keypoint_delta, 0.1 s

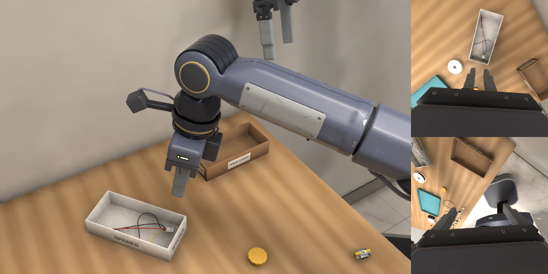R 148 411 737, 18 94 -30, 44 20 88, 110. L -34 520 472, -18 98 -4, 19 7 98, 19. Camera 1458, 1 66 75, 100 -1 0

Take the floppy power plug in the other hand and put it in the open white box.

R500501501 L504485498507503539492497460
